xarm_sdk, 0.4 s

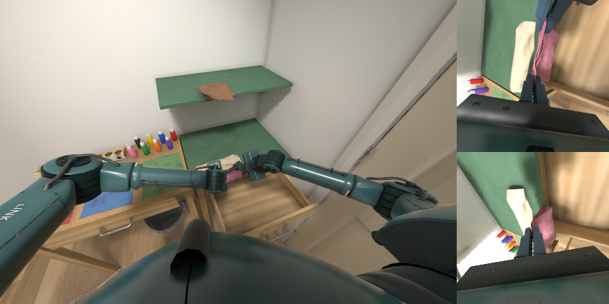R 521 -145 909, 56 35 -75, -76 -14 -63, 4. L 499 -45 909, 64 -13 -76, -77 -14 -62, 4. Base. Head -10 45. Camera 109 -14 1437, 70 -12 -71, -17 -98 0
right.set_servo_cartesian([520.5, -144.7, 909.1, -140.1, 10.9, -70.7])
right.set_gripper_position(33)
left.set_servo_cartesian([499.1, -45.3, 908.7, -140.7, -10.9, -88.6])
left.set_gripper_position(31)
base.move(0.0, 0.0, 0.0)
head.move(-10.0, 45.1)

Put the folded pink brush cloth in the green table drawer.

right.set_servo_cartesian([521.9, -145.4, 869.5, -142.5, 11.2, -71.3])
right.set_gripper_position(42)
left.set_servo_cartesian([500.5, -46.0, 869.7, -143.0, -11.4, -88.2])
left.set_gripper_position(16)
base.move(-0.2, 0.0, 0.0)
head.move(-10.1, 45.0)
